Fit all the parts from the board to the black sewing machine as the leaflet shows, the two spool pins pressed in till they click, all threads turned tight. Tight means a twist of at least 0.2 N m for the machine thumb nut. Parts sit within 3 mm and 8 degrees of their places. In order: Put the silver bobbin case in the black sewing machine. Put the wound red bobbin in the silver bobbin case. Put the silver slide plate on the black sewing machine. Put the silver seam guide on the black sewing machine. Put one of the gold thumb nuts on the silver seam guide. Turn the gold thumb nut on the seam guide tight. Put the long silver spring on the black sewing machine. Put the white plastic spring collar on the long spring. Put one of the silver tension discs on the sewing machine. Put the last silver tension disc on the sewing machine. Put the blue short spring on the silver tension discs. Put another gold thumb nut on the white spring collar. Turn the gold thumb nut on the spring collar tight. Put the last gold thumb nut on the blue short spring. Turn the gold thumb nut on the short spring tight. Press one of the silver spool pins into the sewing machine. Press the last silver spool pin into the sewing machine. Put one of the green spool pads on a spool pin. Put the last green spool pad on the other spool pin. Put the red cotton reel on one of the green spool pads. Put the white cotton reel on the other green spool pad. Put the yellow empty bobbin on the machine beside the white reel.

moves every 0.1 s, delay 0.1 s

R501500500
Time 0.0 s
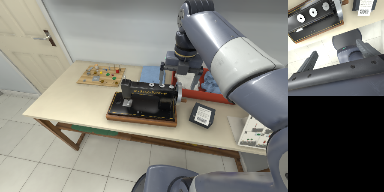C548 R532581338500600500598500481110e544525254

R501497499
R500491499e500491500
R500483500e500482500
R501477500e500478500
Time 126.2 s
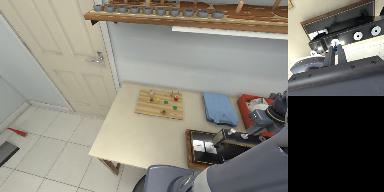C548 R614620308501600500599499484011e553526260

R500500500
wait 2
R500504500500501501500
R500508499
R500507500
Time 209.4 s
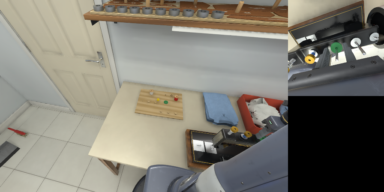C548 R631625307500600500599500484039e566529268

R474496539500500500506
R465502538
R462508534
R461513534
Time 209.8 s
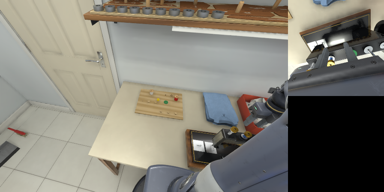C548 R621624321500600500599500484045e564529270

R464517535
R466520534
R467522535
R467523535
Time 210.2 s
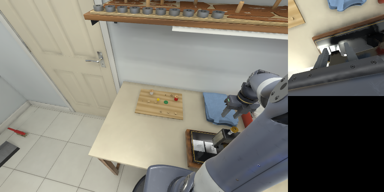C548 R605631336500600500599500484045e562530277

R468523535
R469523535
R469523536
R469523535
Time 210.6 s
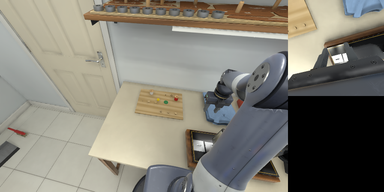C548 R590642353500600499599500484045e561535292

R469523535
R469523535
R469523535
R469522535
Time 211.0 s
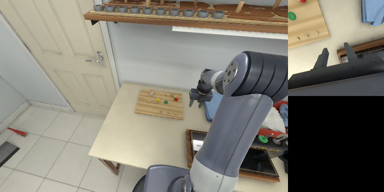C548 R577651367500600499599500484045e559541303

R469523535
R469523535
R469522534
R468522535
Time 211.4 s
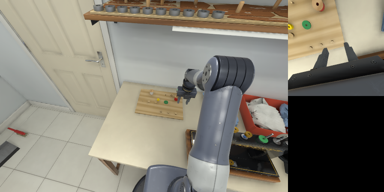C548 R562663384500600499599500484045e553554319

R469522535
R471522533
R475519528
R481514522
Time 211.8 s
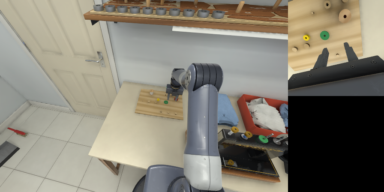C548 R549673399500600499599500484045e546567330

R488508513
R495503505
hold
hold
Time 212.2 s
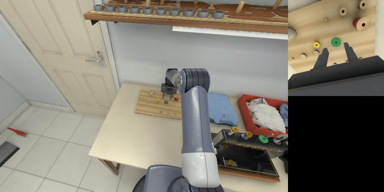C548 R544676404500600500599500484045e545572332

hold
hold
R501498498
R502498498
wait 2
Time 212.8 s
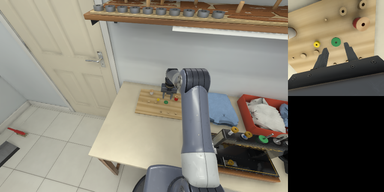C548 R545676403500600500599500484045e545571332

hold
R500509498
R500518498
R500521498
R500517499
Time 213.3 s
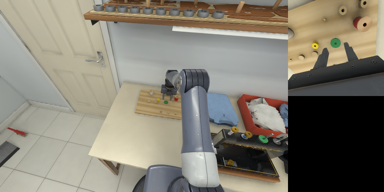C548 R545681403500600500599500484045e545574334

R500516499
R500514499
R500508499
hold
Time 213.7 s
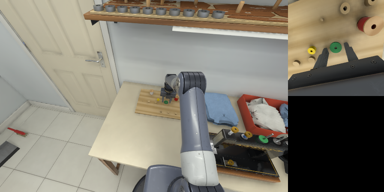C548 R544687403500600500599500484045e545578336

hold
R501499499500500500481
hold
hold
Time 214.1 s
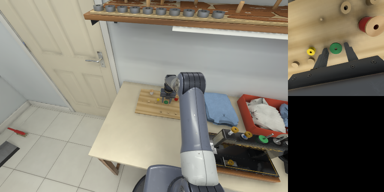C548 R544688403500600500599500484043e545578336

hold
R500497499
R501487498
R505476495501500500493
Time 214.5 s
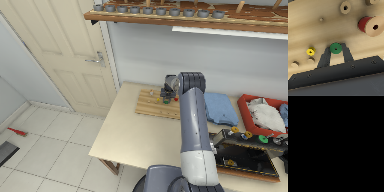C548 R545688403500600500599500484032e545578336

R516472483500500500504
R528473471
R534474466500500500500
R534474465
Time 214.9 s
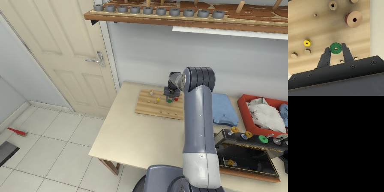C548 R551678397500600500599500484032e548567330

R534475464
R535475464
R535474465
R534474465
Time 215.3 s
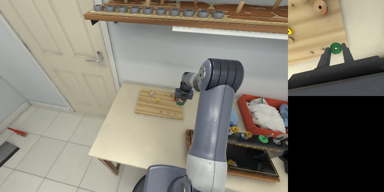C548 R566667382500600501599500484032e555553318

R534475465
R534474464
R534474464
R534474464
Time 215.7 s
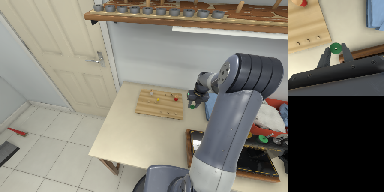C548 R583654365500600501599500484032e562541301

R534475465
R535475465
R535474465
R534474465
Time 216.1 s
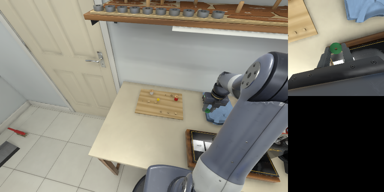C548 R596645352500600501599500484032e564536291

R533475466
R534475466
R535475466
R535475465
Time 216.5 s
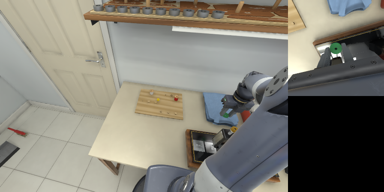C548 R612632336500600501599500484032e566531278

R535475466
R536475467
R537475467499500500500
R537476467
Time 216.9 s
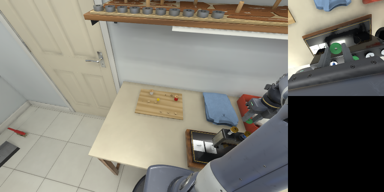C548 R626623323500600501599500484032e567530273

R534480467
R530483466
R523489471
R514497480
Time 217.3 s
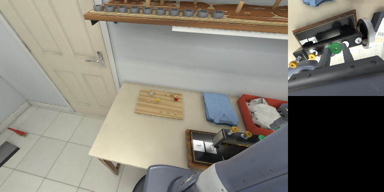C548 R641614308500600500599501484032e571530268

R508500488
R504500494
R501500498
R500500499
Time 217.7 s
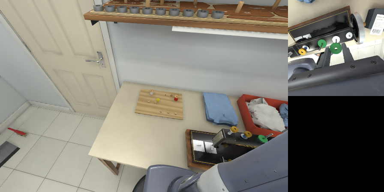C548 R645613303500600500599500484032e572531267

hold
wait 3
R498500501
hold
hold
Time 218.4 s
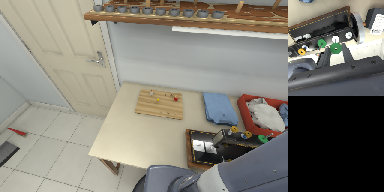C548 R645613303500600500599500484032e572531267

hold
R500504500
R500507500499500500500
R500507501
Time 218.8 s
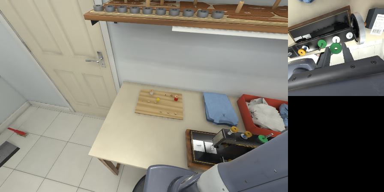C548 R645615303500600499599500484032e573531267

R500505502
R500507501
R499512500
R499518500
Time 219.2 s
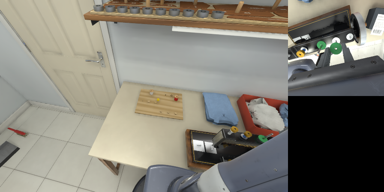C548 R646617303500600499599500484032e574531268

R500518500
R499517500
R499517501
R500516501
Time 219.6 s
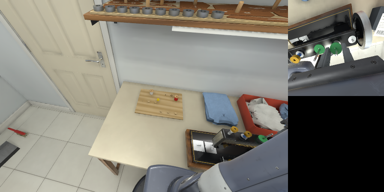C548 R645626303500600499599500484032e576532269

R499514500
R499509500
hold
hold
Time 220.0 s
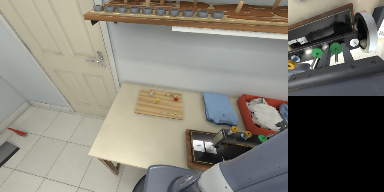C548 R645630303500600499599500484032e578533270

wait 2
R499500500500500500510
R499500500500500500507
hold
R500500500
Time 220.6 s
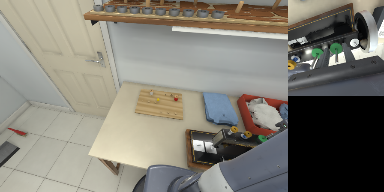C548 R645630303500600499599500484041e578533270

hold
hold
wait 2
R500498500
R499489503
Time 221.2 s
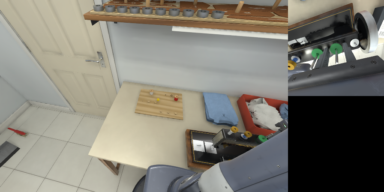C548 R645630303500600499599500484039e578533270

R497480509
R488483523
R479492536500500500504
R471499541
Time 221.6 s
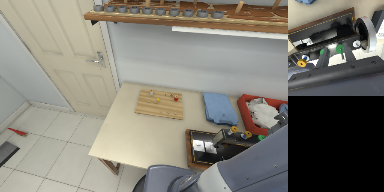C548 R640624313500600499599500484043e574532272

R467503540
R466509539
R468513538
R468517538
